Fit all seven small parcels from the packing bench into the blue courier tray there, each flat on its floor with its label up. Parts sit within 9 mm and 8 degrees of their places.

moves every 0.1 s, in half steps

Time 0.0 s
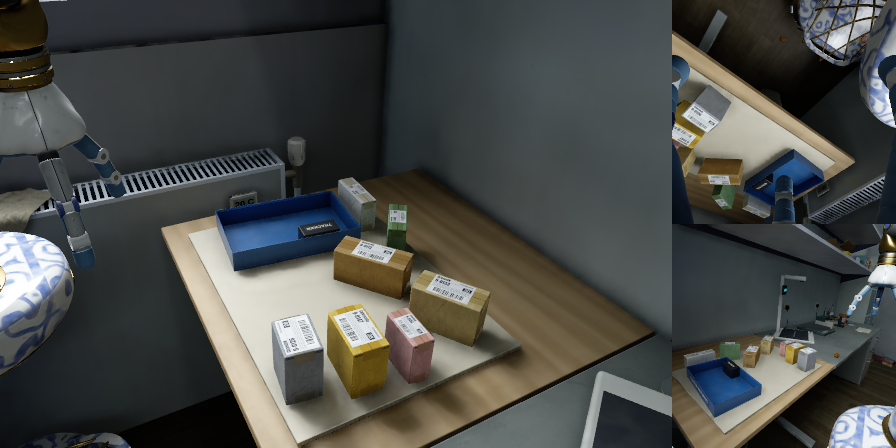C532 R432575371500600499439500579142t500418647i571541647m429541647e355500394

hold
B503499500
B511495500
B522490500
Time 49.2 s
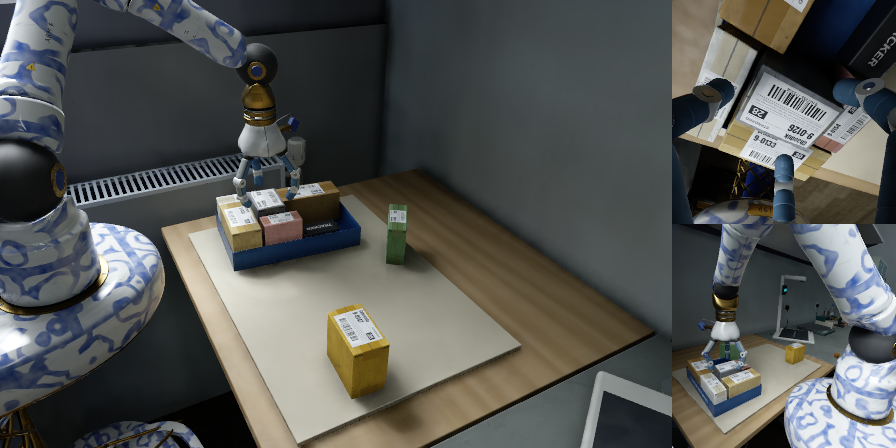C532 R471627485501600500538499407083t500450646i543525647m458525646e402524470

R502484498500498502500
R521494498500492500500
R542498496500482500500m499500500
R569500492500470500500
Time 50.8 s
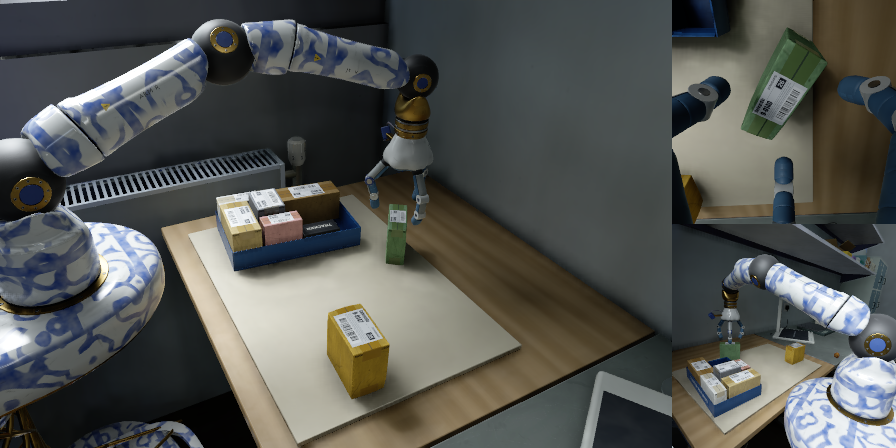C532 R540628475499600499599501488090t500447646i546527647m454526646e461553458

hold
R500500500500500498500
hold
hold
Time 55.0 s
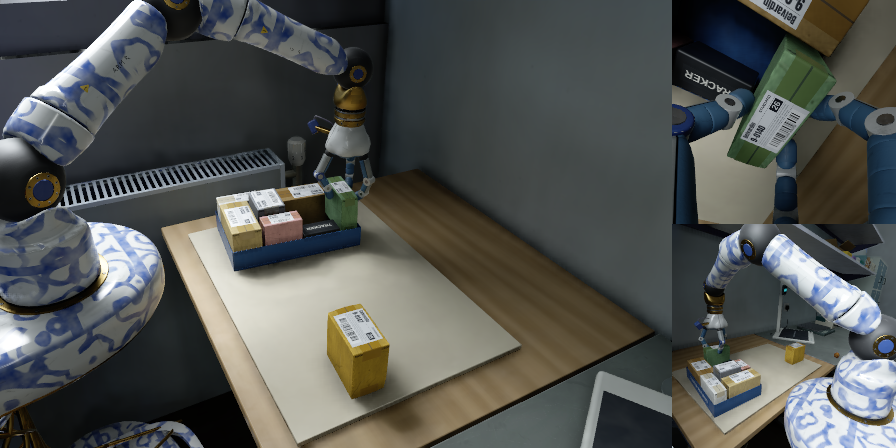C532 R512631492498600499593502536043t500467646i523516645m477516645e441539468

R502528498
R502520498
R500514500
R500508500
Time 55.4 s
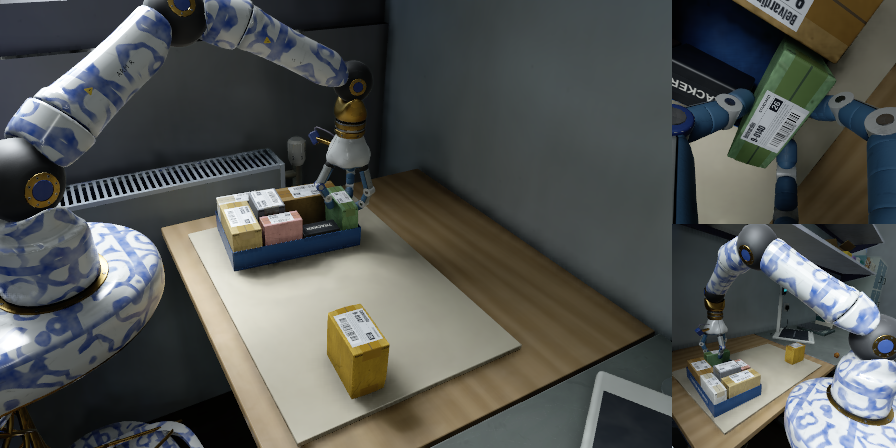C532 R512636492498600499593502536043t500467646i522516645m478516645e442541469

R500502500
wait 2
Rt500491501i504502500m497502500
Ri503502499m497502499
Rt500491501
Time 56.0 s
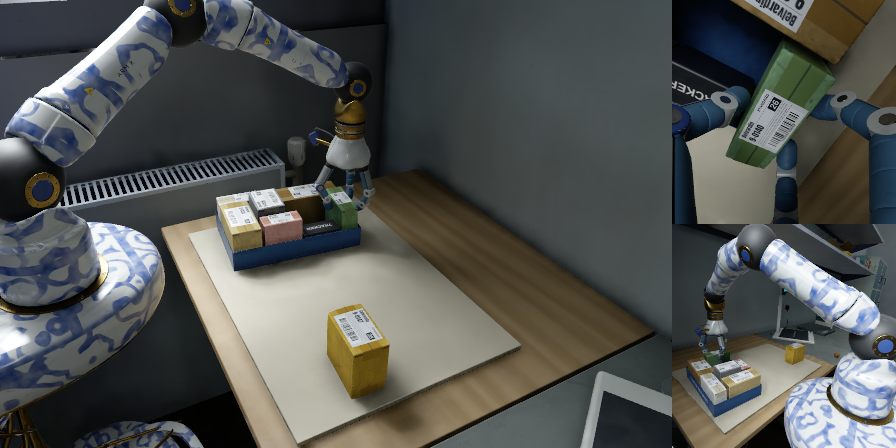C532 R512636492498600499593502536049t500461647i524517644m476517645e442541469

Rt500491501i504502500m496502500
Rt500491501i505503501m495503501
Rt500491500i506503501m494503501
R500500500t500491499i507502501m493502501
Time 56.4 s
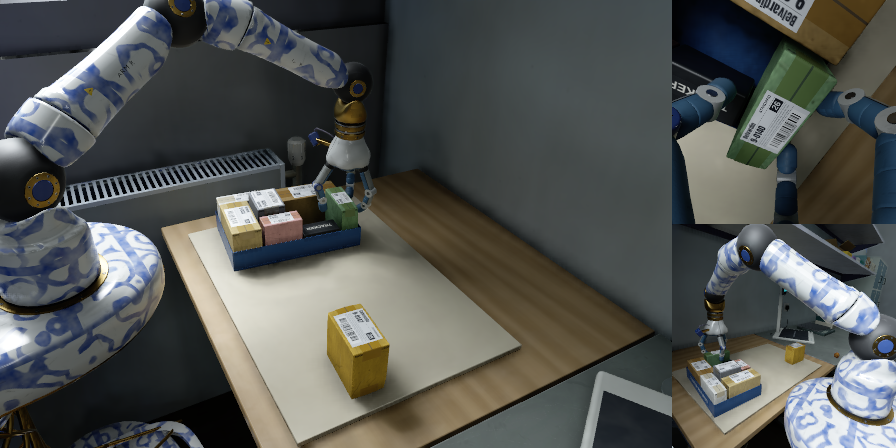C532 R512637492498600499593502536064t500450648i529520645m471520645e442541469

Rt500491499i507502501m493502501
Rt500491499i507502501m493502501
Rt500492499i505502501m494502501
Rt500493500i504501501
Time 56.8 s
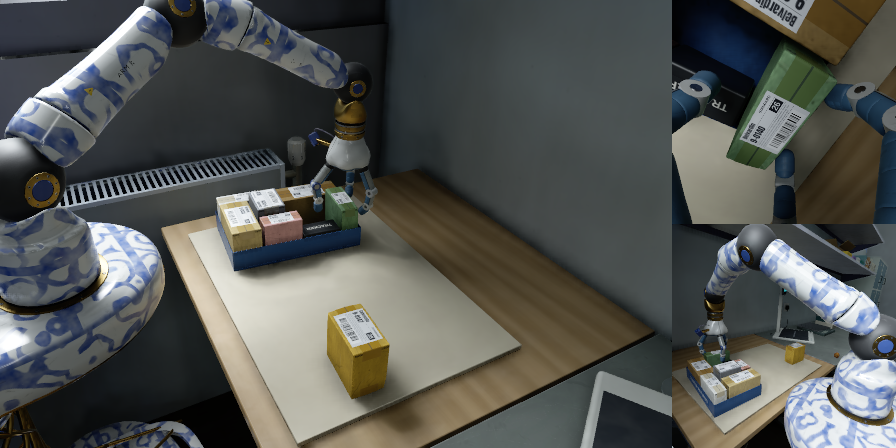C532 R512637492498600499593502536082t500439647i537522646m463522646e442541469

Rt500495500
R500496500t500496500
R500482500t500496500
R500464500t500496500
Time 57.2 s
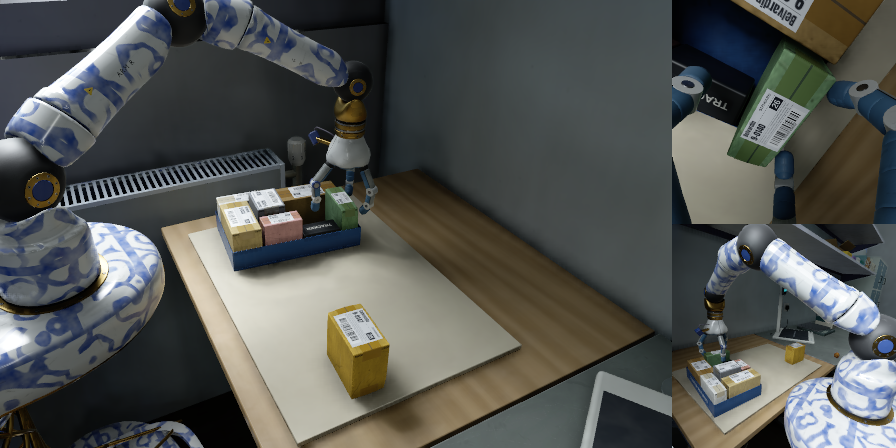C532 R512635492498600499593502536089t500433647i539522647m461523647e442541469

R498454500
R500454498
R501470486
R504488470
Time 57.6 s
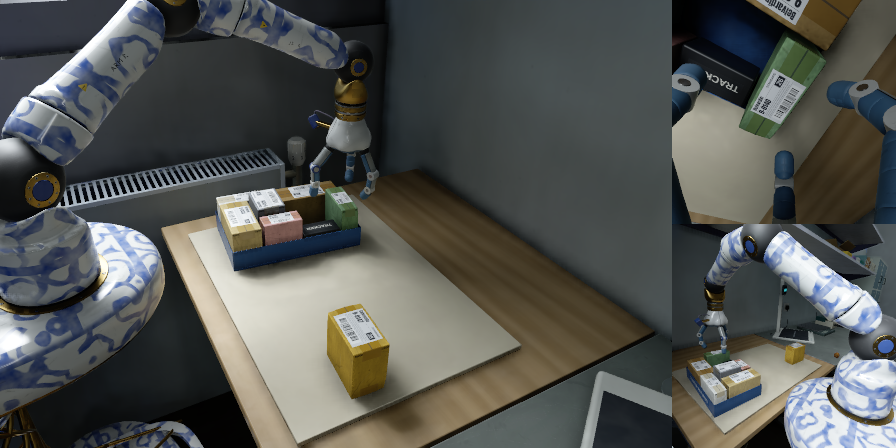C532 R512627491498600499593502536090t500430647i539522647m461523647e441537467

R505500446e497484487
R507500426500498498500
R507498406
R510498392
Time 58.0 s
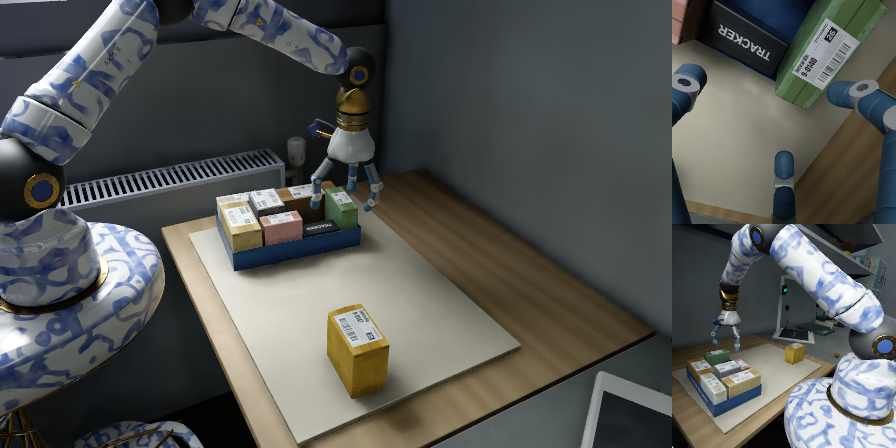C532 R513627479499600500593501537090t500430647i539522647m461523647e441531462

R509500386
R509500386
R509500386498498500500
R511500386e518486463
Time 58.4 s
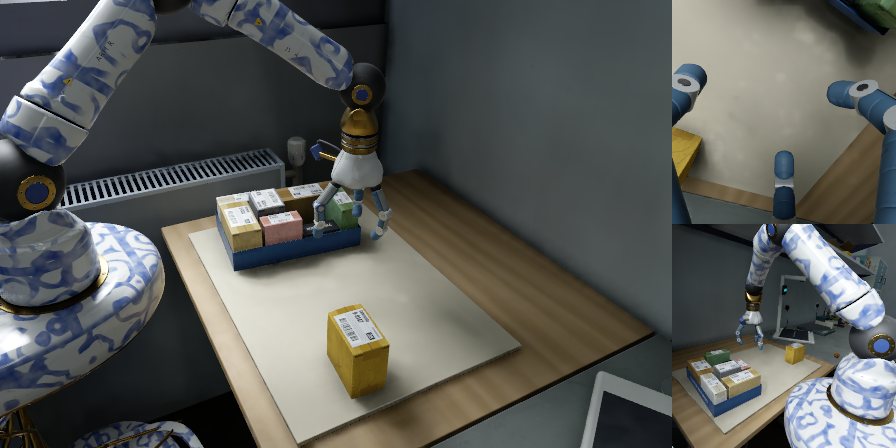C532 R516627451499600500593501538090t500430647i539522647m461523647e444525452

R509500387e520492463
R509498386e523492458
R510498384500498500500e524494454
R511500388
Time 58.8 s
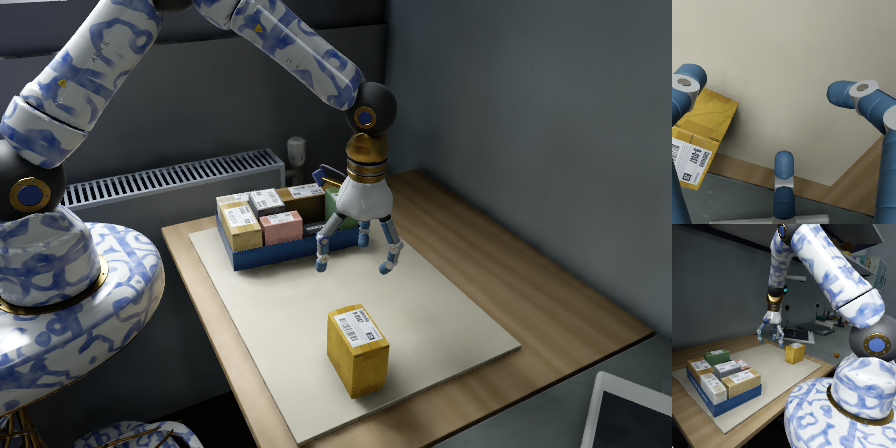C532 R517626429499600500592501538090t500430647i539522647m461523647e449524443

R511500388
R508500389
R508500402
R506498420498498498500
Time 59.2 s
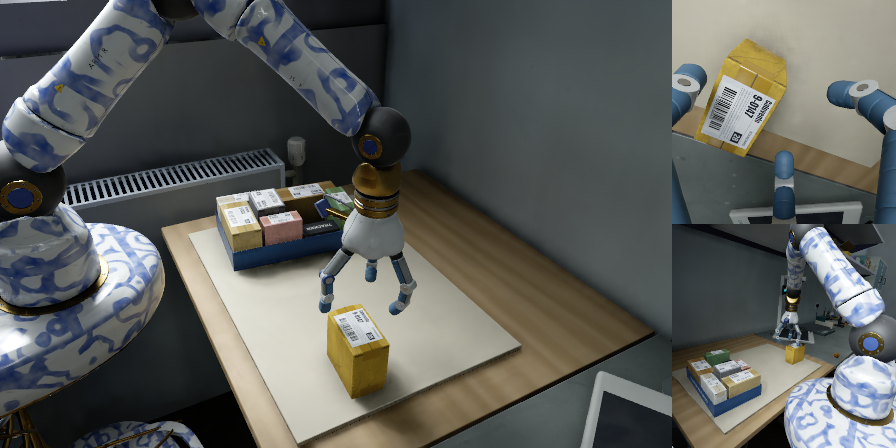C532 R519627403499600500592501539090t500430647i539522647m461523647e455524432

R505500444
R503500466
R501500484
hold
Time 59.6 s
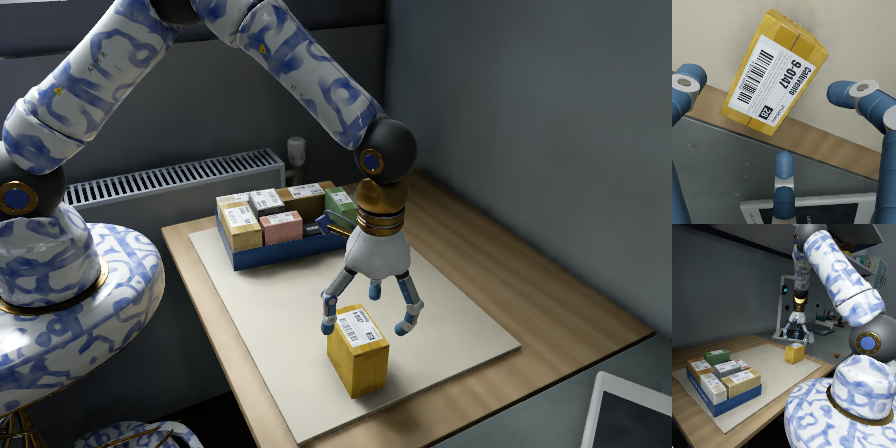C532 R520627395500600500592500540090t500430647i539522647m461523647e457525428

hold
hold
R502510502
R502522502
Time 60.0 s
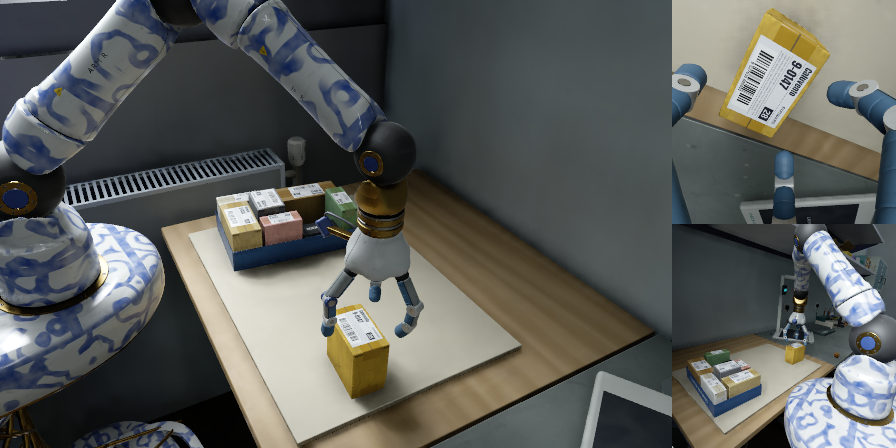C532 R520628395500600500592500540090t500430647i539522647m461523647e457525428

R500532500
R500534500
R500526500
R500516500
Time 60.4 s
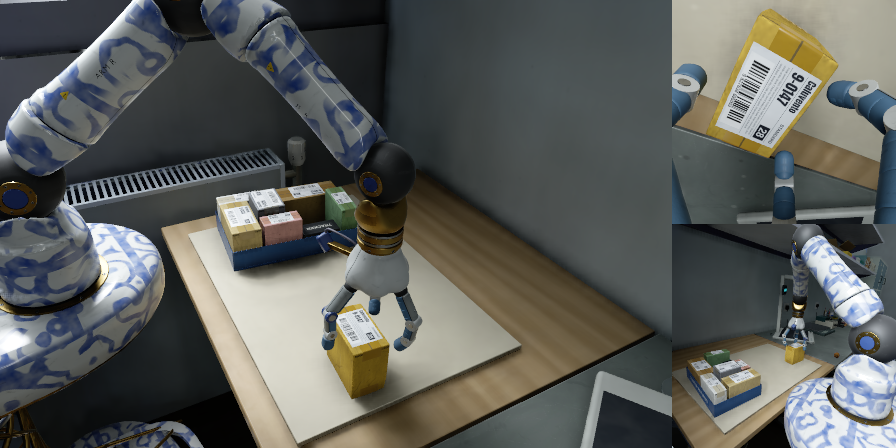C532 R520634395500600500592500540090t500430647i539522647m461523647e460528428

R498506500
hold
hold
Rt500512500i497499500m502498500
Rt500517500i493496500m507496500
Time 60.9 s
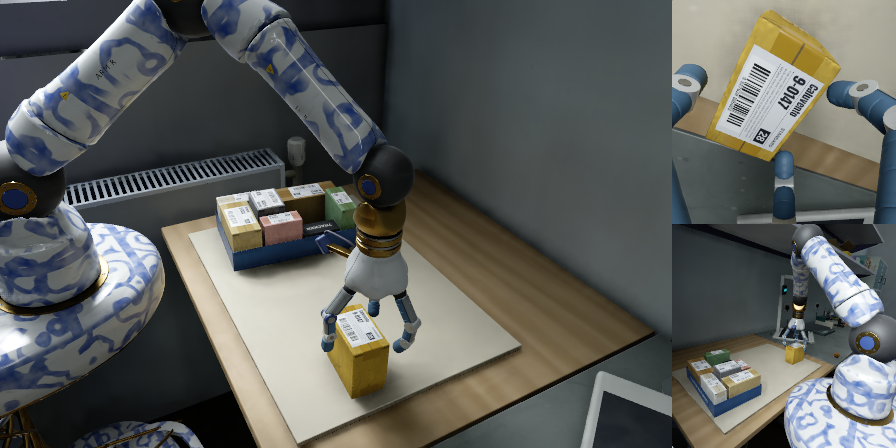C532 R520635395500600500592500540090t500430647i539522647m461523647e460528428

Rt500519500i489494500m510494500
Rt500514500i490494500m511494500
Rt500500499i499499500m501499500
Rt500503499i497497498m503497498
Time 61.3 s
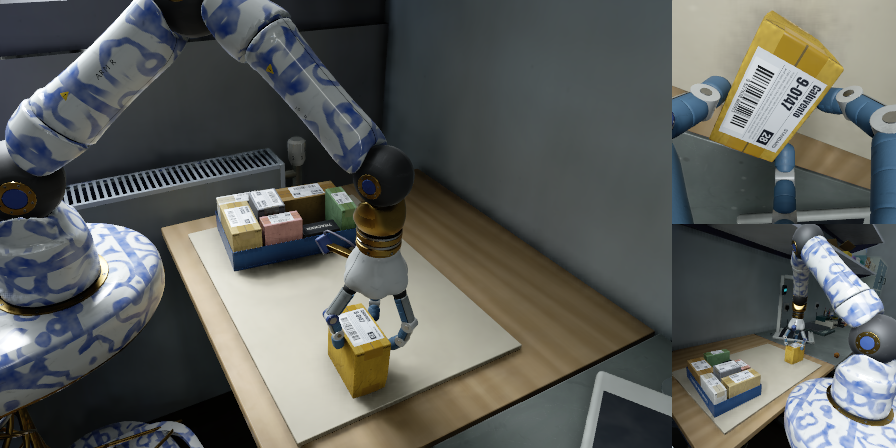C532 R520635395500600500592500540066t500447647i530518647m470518647e460528428

Rt500508499i492494496m507494496
Rt500511499i490493496m510493496
hold
Rt500514499i491492498m509492498
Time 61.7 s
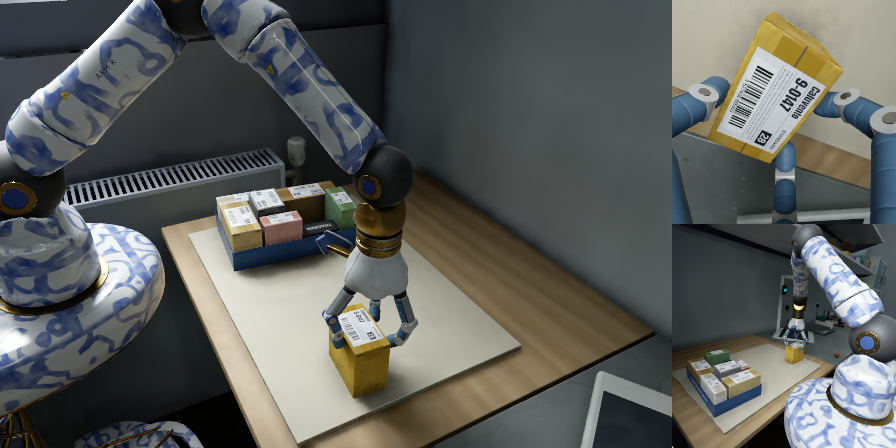C532 R520635395500600500592500540061t500448646i527517645m474516645e460528428

Rt500515499m507492498
Rt500514499i493491498m506492498
hold
R500496500
R500480500t500513499i495490497m506491498e494496507
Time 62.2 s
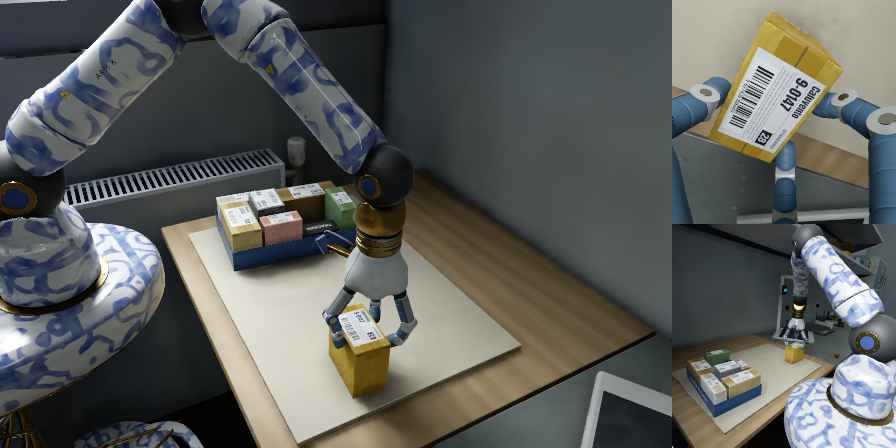C532 R520635395500600500592500540059t500448646i525517646m475516645e460528428

R499458504
R494432519500492500500
R488412536500484502500i495490497m504491497
R484406558500474502500
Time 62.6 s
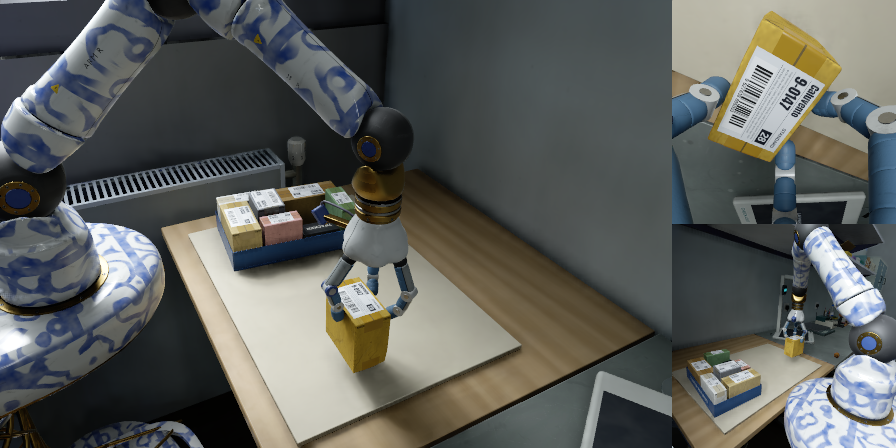C532 R519621399500600500589500545059t500448647i526516646m475516646e453522430

R478414575500466500500
R472432594500458500500
R468454606500452502500
R467478612500450502500i496490497m503491498e456482524
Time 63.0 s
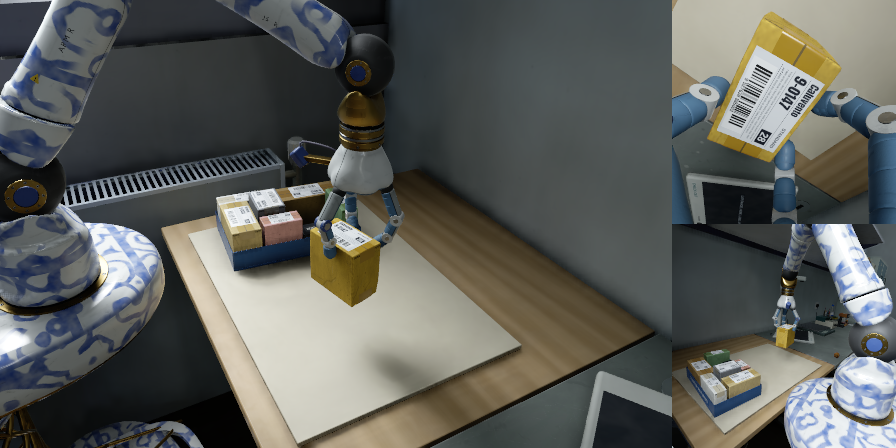C532 R515607415501600499575500566059t500448647i526515646m475515645e439513432

R466494616502450502500
R466498617502450502500
R466498616502448500500
R466500616500448500500
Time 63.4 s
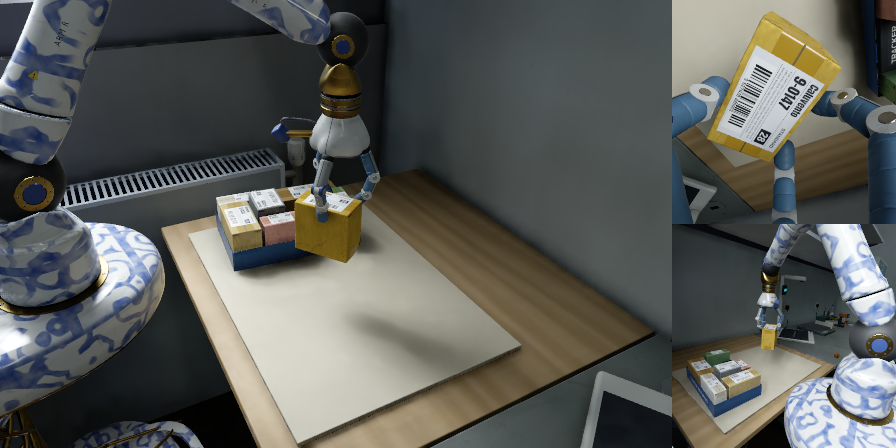C532 R507606443500600499541501591059t500447647i526515646m475515645e432511437

R466500616500448500500
R466498616502448500500
R466498614502450500500
R466498614502450500500e492514537
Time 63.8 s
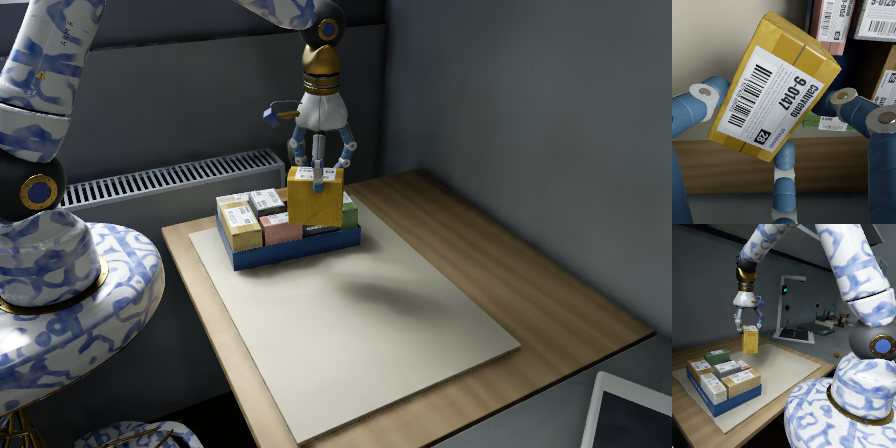C532 R500606465500600499507501600059t500447647i526515646m475515645e429511442

R469498612502450500500
R471500600500454500500
R474500585500462500500
R482498558502474500500
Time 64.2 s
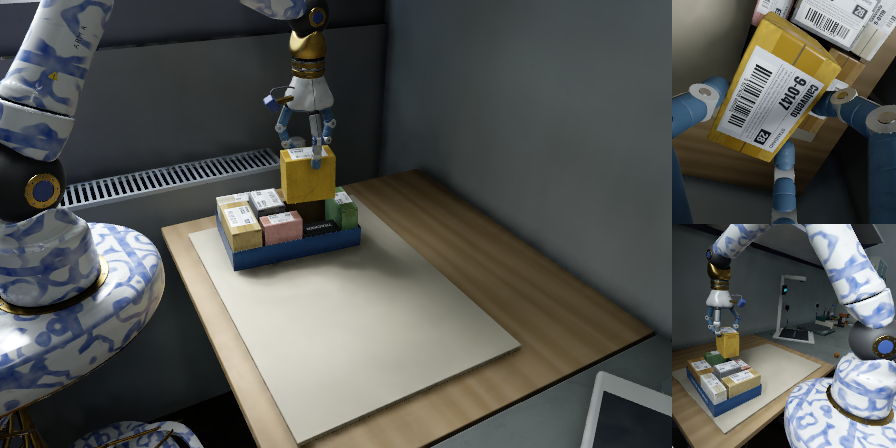C532 R494606488501600499472501596059t500447647i526515646m475515645e428515450

R489498534502484500500
R495498515m502491498
hold
hold
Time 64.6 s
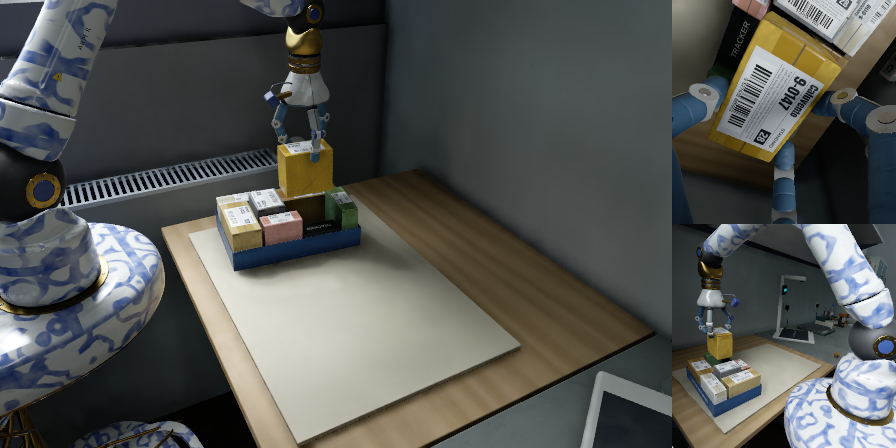C532 R492606495500600500462501593059t500447647i526515646m474515645e428516451

hold
hold
R502504500500498500500
R502510502500498502500
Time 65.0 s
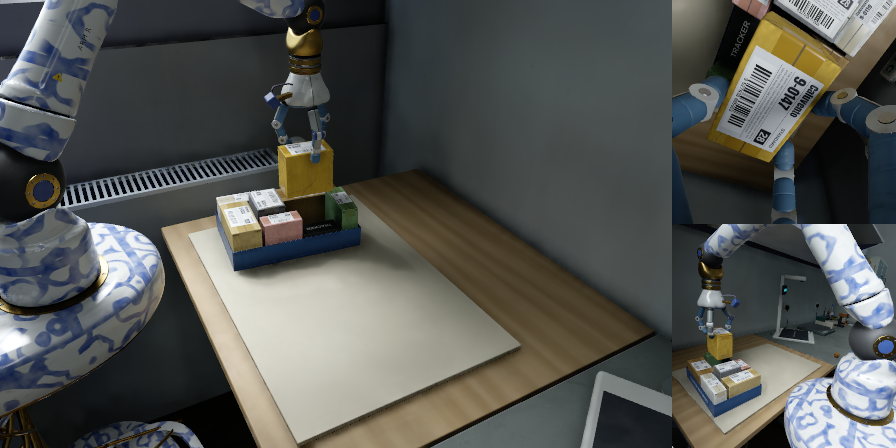C532 R492607495500600500462500592059t500447647i526515646m474515645e428516451

R500518502
R500526500
R500536498
R500544498
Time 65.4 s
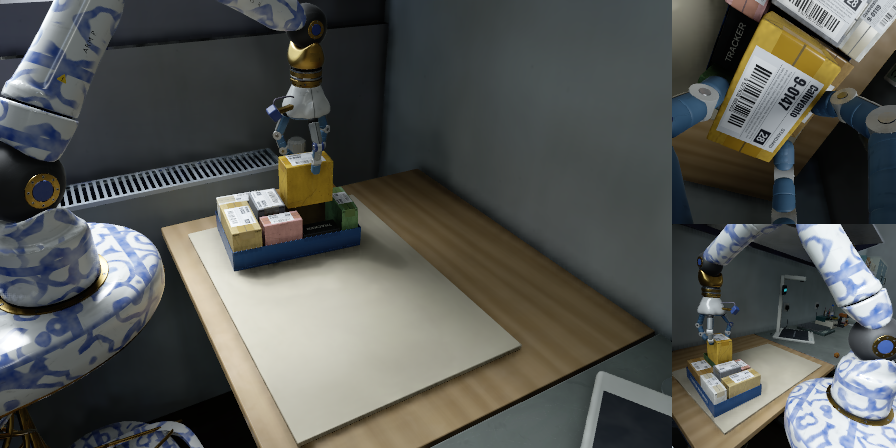C532 R492614495499600500462500592059t500447647i526515646m474515645e430518453

R500546500
R500546500
R498546500
R498546500
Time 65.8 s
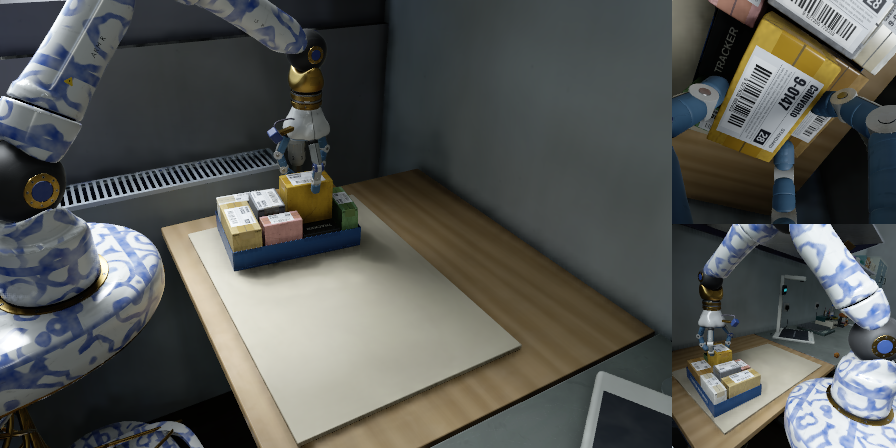C532 R492624495499600500462500592059t500447647i526515646m474515645e433521456

R500544500
R500540498
R500530498
R500520498e500510512
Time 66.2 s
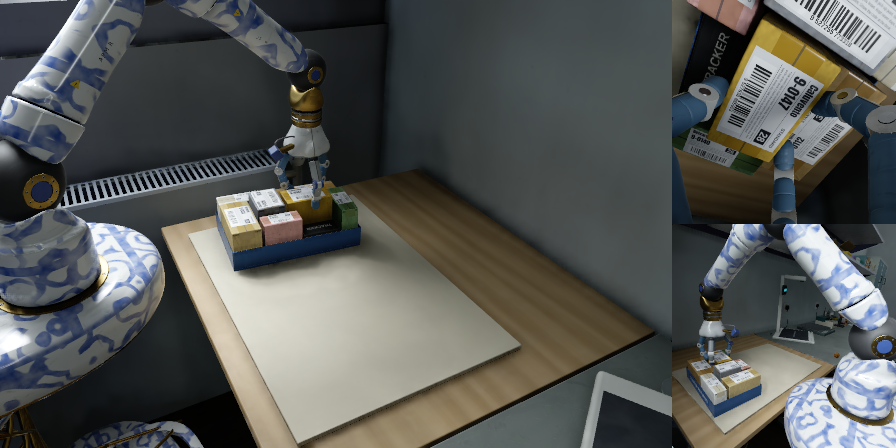C532 R492632495499600500462500592059t500447647i526515646m474515645e435524458

R500512500e498506510
R500506500
hold
R500500500
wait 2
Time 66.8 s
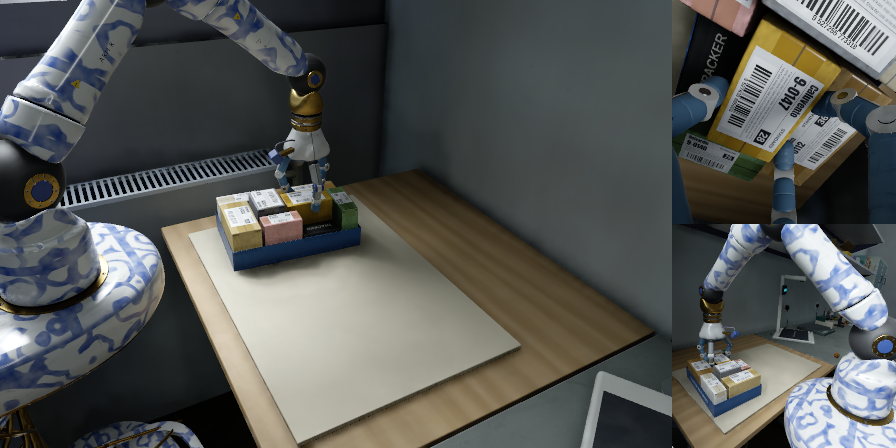C532 R492634495499600500462500592059t500447647i526515646m474515645e435525460

Rt500492500i504502500m496502500
Rt500490499
Rt500490499i505503500m495503500
Rt500493499i505503500m495503500
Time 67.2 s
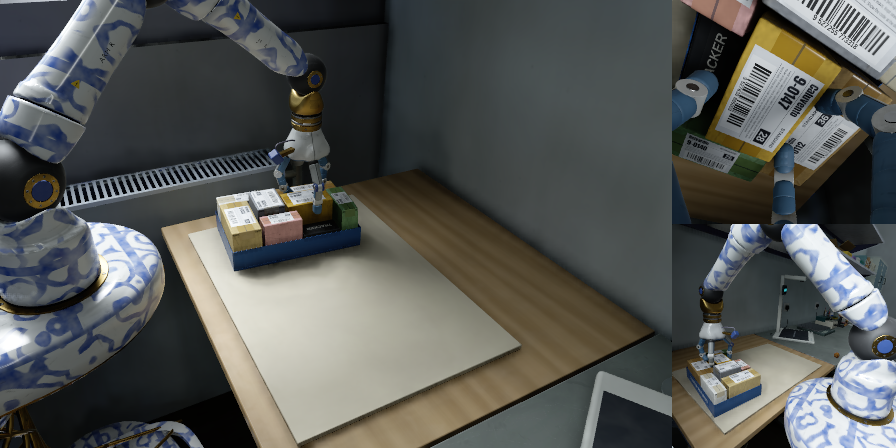C532 R492634495499600500462500592072t500437646i530518646m470517645e435525460

Rt500499500i505503500m495503500
Rt500503501i506503501m494503501
Rt500504501i506504501m494504501
Ri505503501m495503501
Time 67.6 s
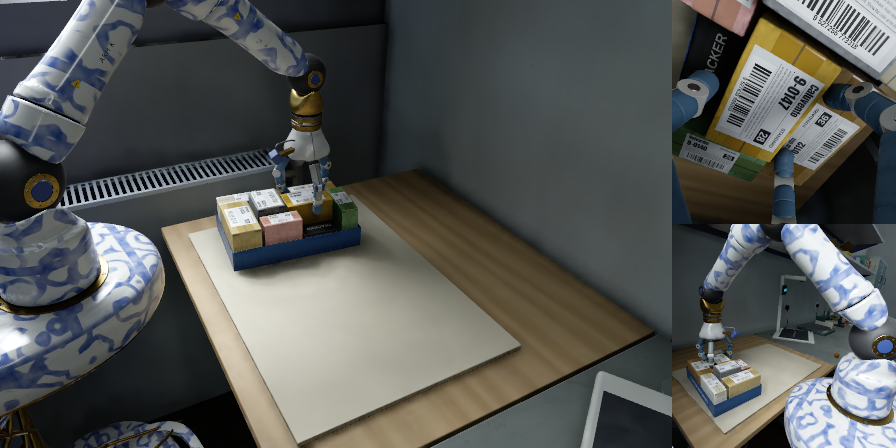C532 R492634495499600500462500592081t500439647i537521646m463521646e435525460

hold
hold
hold
R500486500
R500468500
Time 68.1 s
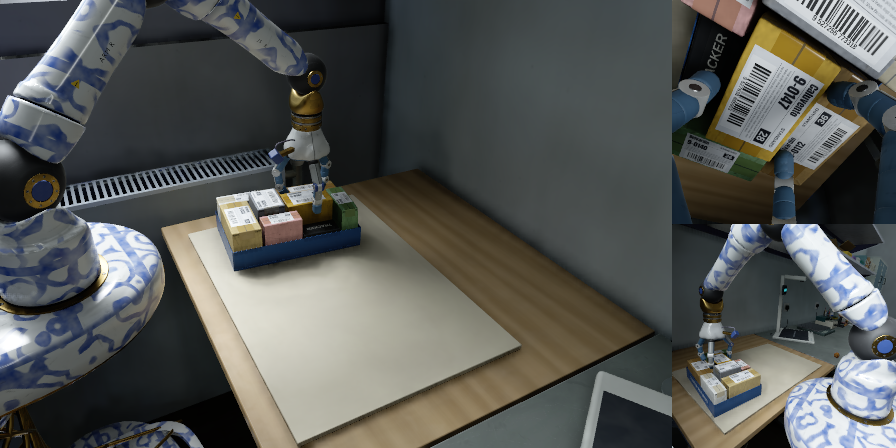C532 R492633495499600500462500592084t500440647i538523647m462522647e435525459

R498442500
R496424497
R490416490
R482416480
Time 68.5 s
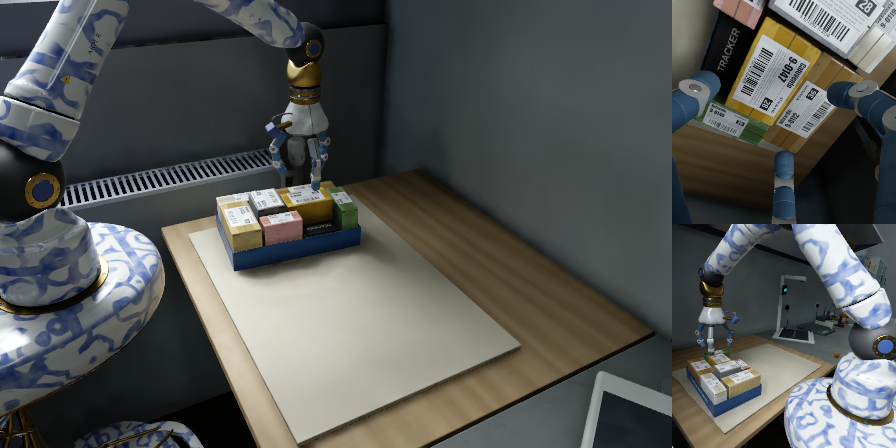C532 R491618494500600500462500592084t500440647i539523647m462522647e430518454

R470422469498500500500
R463432464
R467456471
R479480481
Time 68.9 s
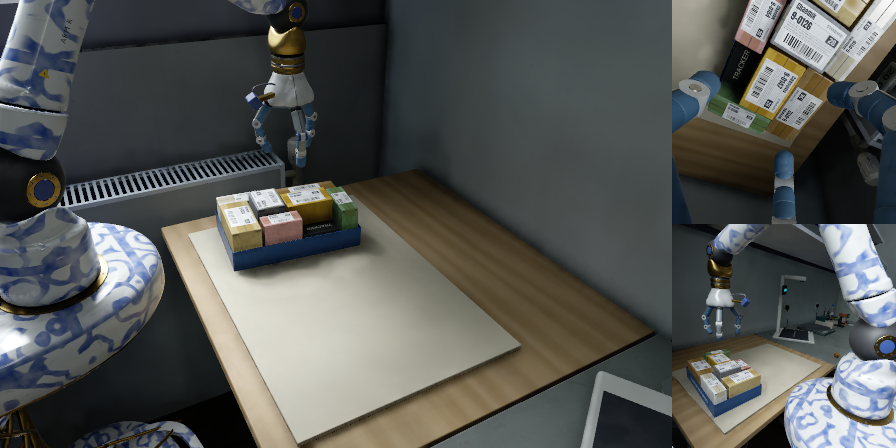C532 R484604487501600500462501592084t500440647i539523647m462522647e422510444

R489494492
hold
hold
hold
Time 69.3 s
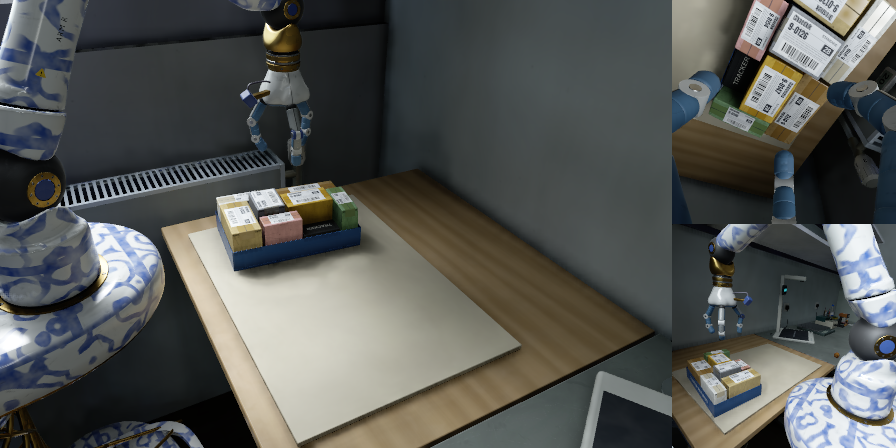C532 R483603486500600499462501592084t500440647i539523647m462522647e421509443

hold
hold
hold
hold
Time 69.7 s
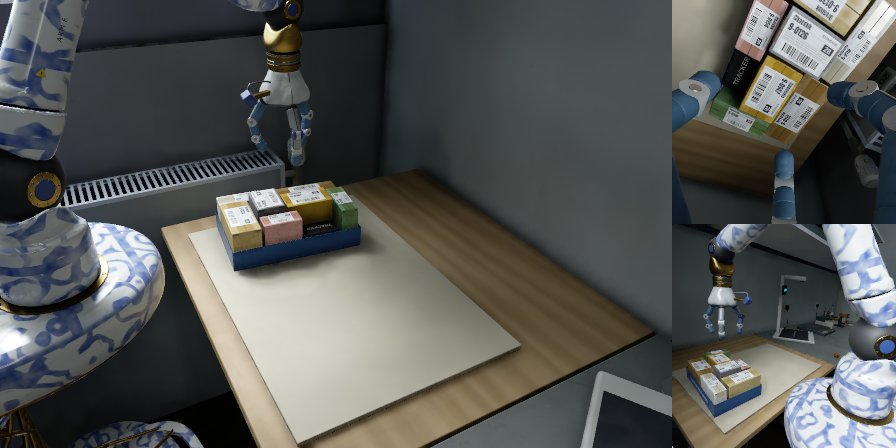C532 R483603486500600499462501592084t500440647i539523647m462522647e422509443

hold
hold
hold
hold
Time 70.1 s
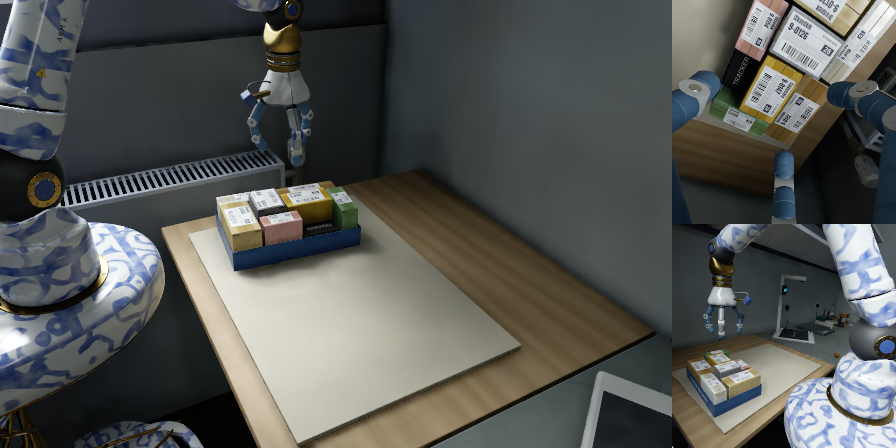C532 R483603486500600499462501592084t500440647i539523647m462522647e422509443

done
